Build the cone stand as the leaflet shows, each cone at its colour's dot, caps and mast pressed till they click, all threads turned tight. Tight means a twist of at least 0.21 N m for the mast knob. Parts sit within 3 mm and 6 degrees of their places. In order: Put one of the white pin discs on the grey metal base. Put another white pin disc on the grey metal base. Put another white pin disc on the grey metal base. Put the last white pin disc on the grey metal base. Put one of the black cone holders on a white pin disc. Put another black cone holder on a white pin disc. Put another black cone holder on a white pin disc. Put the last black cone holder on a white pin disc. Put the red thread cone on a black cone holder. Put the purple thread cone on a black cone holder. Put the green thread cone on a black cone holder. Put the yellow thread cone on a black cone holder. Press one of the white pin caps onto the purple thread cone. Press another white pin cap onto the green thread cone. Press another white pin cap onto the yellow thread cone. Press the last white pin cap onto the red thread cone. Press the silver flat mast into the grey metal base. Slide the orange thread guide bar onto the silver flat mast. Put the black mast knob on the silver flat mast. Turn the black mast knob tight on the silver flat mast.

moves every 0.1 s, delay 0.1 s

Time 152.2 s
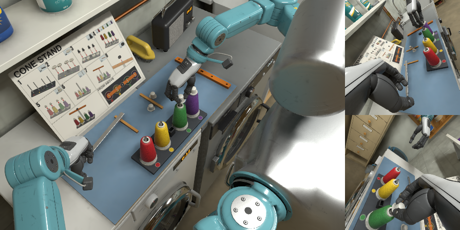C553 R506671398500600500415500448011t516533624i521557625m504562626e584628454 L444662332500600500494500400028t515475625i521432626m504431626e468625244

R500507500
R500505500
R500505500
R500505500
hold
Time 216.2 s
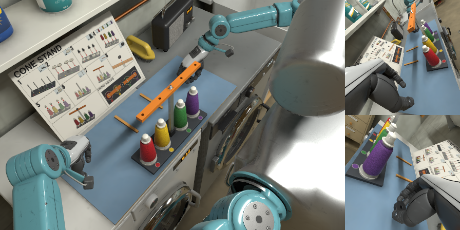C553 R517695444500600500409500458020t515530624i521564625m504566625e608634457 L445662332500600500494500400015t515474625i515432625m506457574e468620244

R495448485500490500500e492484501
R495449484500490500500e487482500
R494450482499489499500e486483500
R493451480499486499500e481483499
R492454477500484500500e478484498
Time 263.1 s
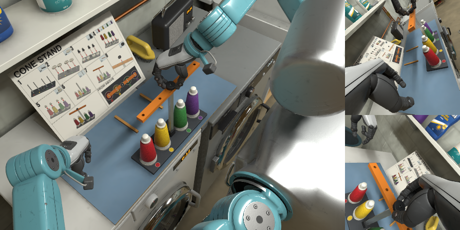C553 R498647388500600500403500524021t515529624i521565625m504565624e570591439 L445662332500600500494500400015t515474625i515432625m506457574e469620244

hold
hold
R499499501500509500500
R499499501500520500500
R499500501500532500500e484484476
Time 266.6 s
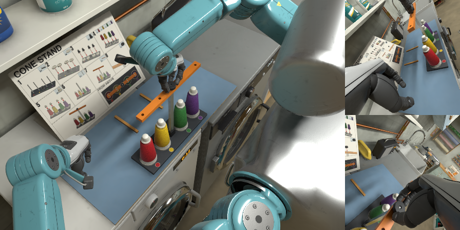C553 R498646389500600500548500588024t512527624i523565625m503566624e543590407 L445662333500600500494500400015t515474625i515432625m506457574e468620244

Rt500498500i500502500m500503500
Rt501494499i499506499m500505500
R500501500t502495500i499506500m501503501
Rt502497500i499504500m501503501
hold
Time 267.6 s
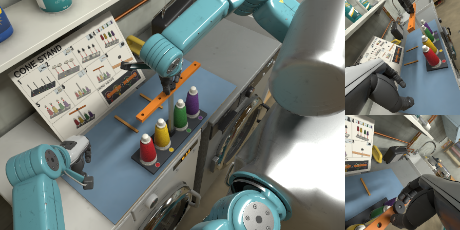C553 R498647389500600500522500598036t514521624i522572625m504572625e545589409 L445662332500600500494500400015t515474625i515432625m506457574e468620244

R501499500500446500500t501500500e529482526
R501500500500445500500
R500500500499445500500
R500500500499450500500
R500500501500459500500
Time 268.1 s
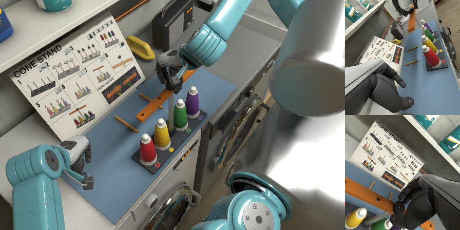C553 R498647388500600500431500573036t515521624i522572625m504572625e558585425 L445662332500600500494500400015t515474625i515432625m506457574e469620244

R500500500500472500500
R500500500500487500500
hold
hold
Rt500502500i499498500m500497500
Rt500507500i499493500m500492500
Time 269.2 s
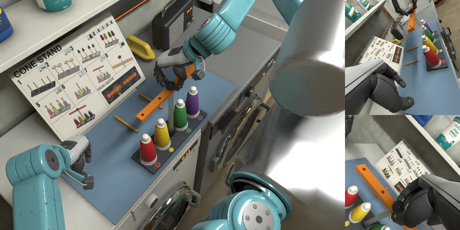C553 R498647389500600500411500546023t515528624i521566624m504566624e565589435 L445662332500600500494500400015t515474625i515432625m506457574e468620244

R499499500500507500500t503525491i499483495m500493498
R499499501500514500500
R499499501500524500500
R499500501500530500500t505525491
R500500501500528500500
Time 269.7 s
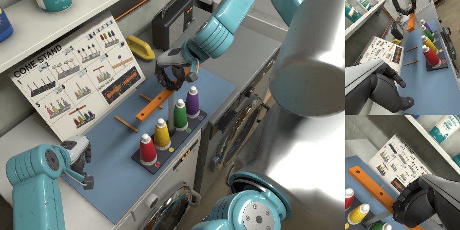C553 R498647388500600500422500562020t512529623i521565625m504564624e562588431 L445662332500600500494500400015t515474625i515432625m506457574e468620244

R500500501501521500500t510526491i499486495
R500500501501512500500
Rt514526491m500492497
hold
Rt516526491
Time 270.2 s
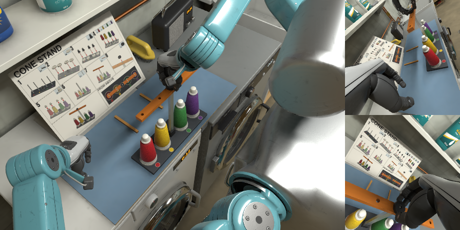C553 R498647388500600500444499583019t507530623i522563624m504565625e556586424 L445662332500600500494500400015t515474625i515432625m506457574e468620244

hold
R501499501499503499500
R500500501499507500500t516526490
R500500501500511500500e496496492
R500499501501512500500t517526490i498486495
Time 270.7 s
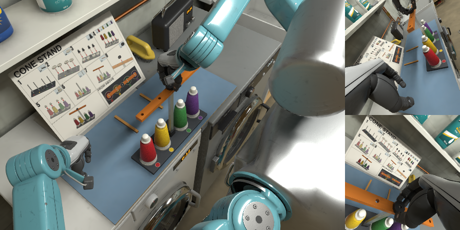C553 R498647388500600500447500585020t509529623i522564624m504564624e556586424 L445662332500600500494500400015t515474625i515432625m506457574e468620244

R500500500500509500500
R499500500500505500500
hold
Rt517527490i498484495
hold
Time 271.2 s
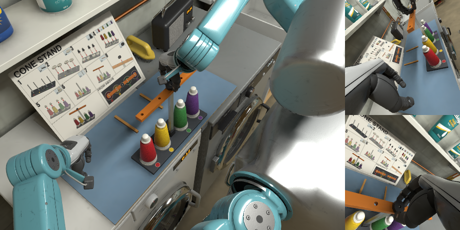C553 R498647389500600500457500590020t510529623i522564625m504564624e554585421 L445662332500600500494500400015t515474625i515432625m506457574e469620244

R499500500500502500500t518527489
R499500500500505500500
R499500500500509500500
R498500500499512500500
R498500500500511500500
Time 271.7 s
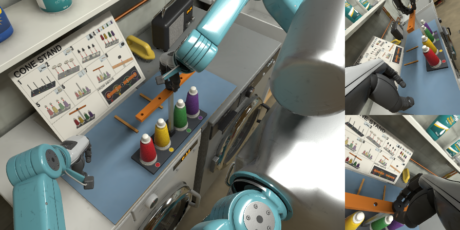C553 R498647389500600500463500593019t511529623i522565625m503563624e554585420 L445662332500600500494500400015t515474625i515432625m506457574e469620244

R498500500500507500500
R498500500500504500500t518527489i497482493m501495497
hold
hold
R498500500500505500500i498483494m500495498
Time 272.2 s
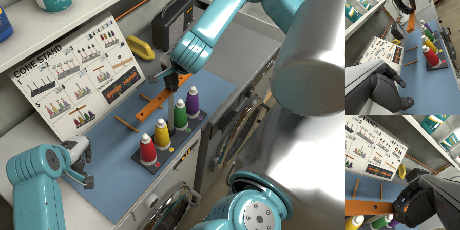C553 R498647389500600500472500596020t511529623i521565625m504562623e552585418 L445662332500600500494500400015t515474625i515432625m506457574e469620244

R498500500500510500500
R498500500500512500500
R497500499499511501500t515524490i500480493m500498500e497495489
R496500498499507500500t513521492i501480493m501499500
hold
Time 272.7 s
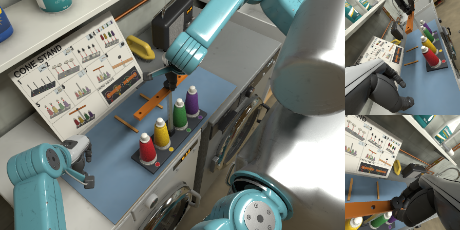C553 R499646389500600500486500599015t516533623i519568625m504558622e551584415 L445662333500600500494500400015t515474625i515432625m506457574e469620244

hold
Rt512520492i499478493
R497500497500504501500
R497500497500512501500e491510497
R496500498499522501500
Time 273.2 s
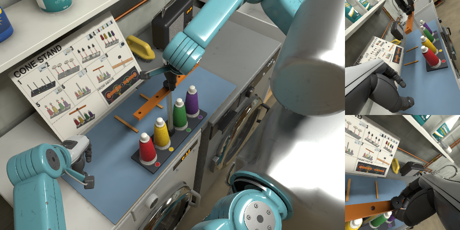C553 R499646389500600500490500599015t516533623i521568625m505558622e550584414 L445662333500600500494500400015t515474625i515432625m506457574e469620244

R496501498499534500500
R497501498500539500500
R497501498500533500500t509519493i500477492m500496500
R497501500500523500500t497517493i501487495
Rt494511496i500494498e497500493
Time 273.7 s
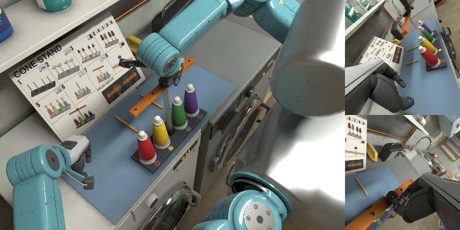C553 R498646388500600500541500591000t524544620i520553621m505557622e544589408 L445662332500600500494500400015t515474625i515432625m506457574e469620244

R499501502500504500500t494509497i500495499
Rt496504499i500497500m500502501
Rt496499501i501499501m500504502
R499501501t496496502i501502501m499505502
R499499501t496494502i501503501
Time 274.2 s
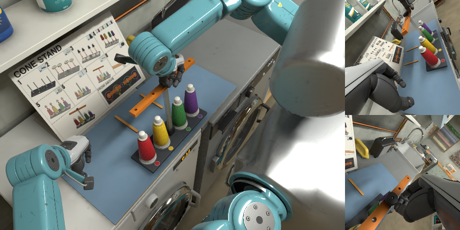C553 R498646388500600500551499586000t520543621i520554623m505556623e543589406 L445662332500600500494500400015t515474625i515432625m506457574e468620244

R499497501t497491503i501507502m500503502
R498494501t498492502i501509502m500503501
R498492501i501509502m500502501e503493497
R498490500i500504501e505490495
R498489500e505490495
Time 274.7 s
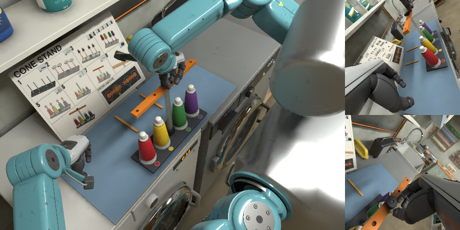C553 R498644389501600500551500586014t515533624i521564626m504561625e543588405 L445662333500600500494500400015t515474625i515432625m506457574e469620244

R500493500i500498500
Ri500497499
Ri500497499
hold
hold
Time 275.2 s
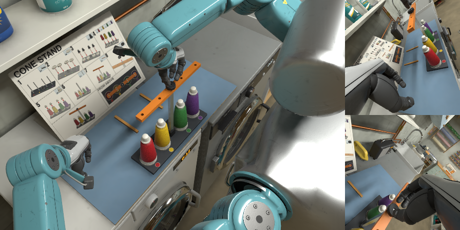C553 R498641389500600500551500586014t515532624i521562625m504561625e545585404 L445662332500600500494500400015t515474625i515432625m506457574e469620244

Rt500495500i500504500m500505500
Rt500490500i500510500m500510500
Rt500490500i500510500m500510500
hold
hold
hold
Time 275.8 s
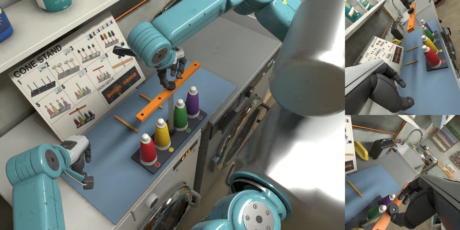C553 R498641389500600500551500586034t515523624i521571625m504571625e545585404 L445662332500600500494500400015t515474625i515432625m506457574e469620244

hold
hold
Rt500498500i500501500m500501500
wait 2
R501495501500498500500
R502488504500495500500
R505486508500491500500e512488508
R507490511500487500500e515487512
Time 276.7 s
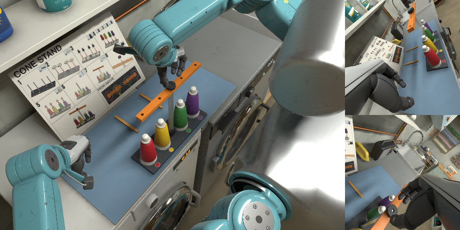C553 R498639389500600500548500588038t515520624i521573625m504573625e546584405 L445662332500600500494500400015t515474625i515432625m506457574e468620244

R509495515500484500500e516493522
R510498517500482500500e518494524
R511500517500481500500e522489521
R511501517500481500500e525485517
R511502517500482500500e525489519
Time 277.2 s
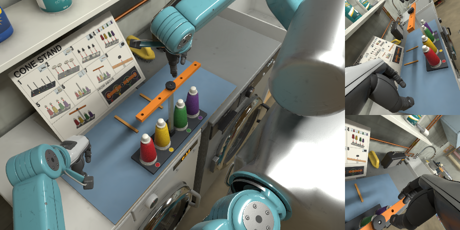C553 R503636397500600500521500598038t515520624i521573625m504573625e555579414 L445662333500600500494500400015t515474625i515432625m506457574e468620244

R511504517500482500500e523496523
R511505518500481500500e523501525
R511505518500481500500e524503526
R511506517500481500500e524505526
R511506517500481500500e525507525
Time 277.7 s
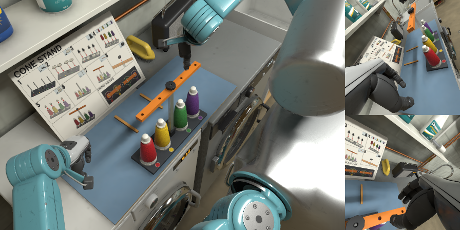C553 R509638406500600500487500599038t515520624i521573625m504573625e568577426 L445662332500600500494500400015t515474625i515432625m506457574e468620244

R511507517500481499500e526509525
R511507518500482499500e526511524
R511507517500482500500e529512524
R511508517500481500500e530518526
R511508518500481500500e531521525
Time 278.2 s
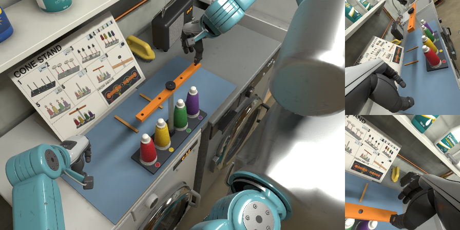C553 R515642415500600500454500589038t515520624i521573625m504573625e582582439 L445662332500600500494500400015t515474625i515432625m506457574e469620244

R511507518500481500500e533522523
R511508518500481500500e534521519
R511508518500481500500
R512509518500482500500
R512509518500482500500
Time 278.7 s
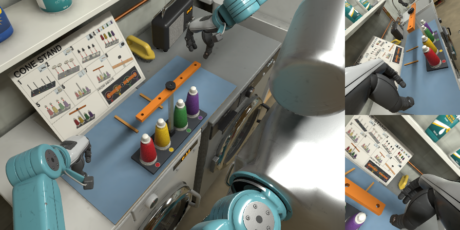C553 R520646424500600500426500568038t515520624i521573625m504573625e599593450 L445662332500600500494500400015t515474625i515432625m506457574e469620244

R512509519499481500500
R511509519499481500500
R511509519500481500500
R512510519500481499500
R512510519500481500500
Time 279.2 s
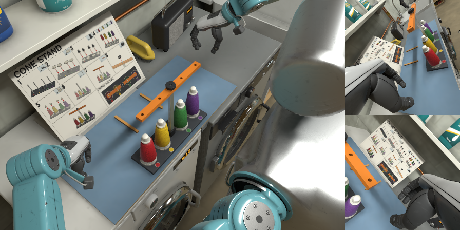C553 R527651434500600500408500539038t515520624i521573625m504573625e617605454 L445662332500600500494500400015t515474625i515432625m506457574e469620244

R512510519500481500500
R513511520500481500500
R512511520500481500500
R512511520500480500500
R512511520501480500500
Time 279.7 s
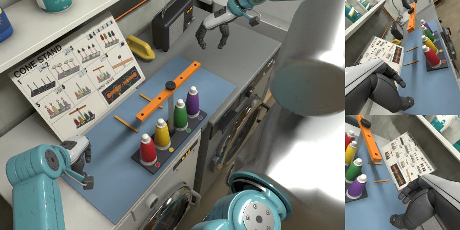C553 R533656444500600499400500506038t515520624i521573625m504573625e629615453 L445662332500600500494500400015t515474625i515432625m506457574e469620244

R512511519501482500500
R511510516500485500500
R508508513500488500500
R506507510500490500500
R504504506
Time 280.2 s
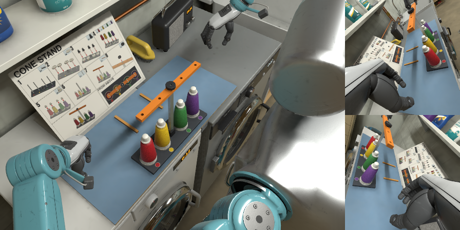C553 R539661453499600500403499476038t515520624i521573625m504573625e632619452 L445662332500600500494500400015t515474625i515432625m506457574e469620244

hold
R500500500
hold
hold
hold
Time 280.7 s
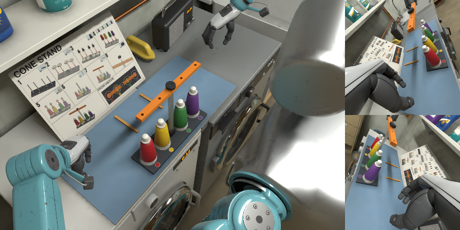C553 R540662454500600500404500472038t515520624i521573625m504573625e632619452 L445662332500600500494500400015t515474625i515432625m506457574e469620244

hold
hold
hold
hold
hold
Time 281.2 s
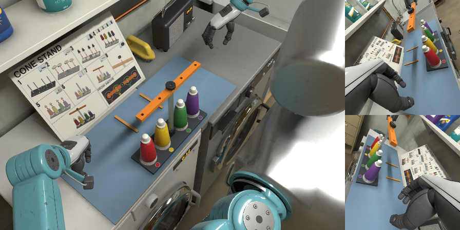C553 R540662454500600500404500472038t515520624i521573625m504573625e632619452 L445662332500600500494500400015t515474625i515432625m506457574e469620244

done
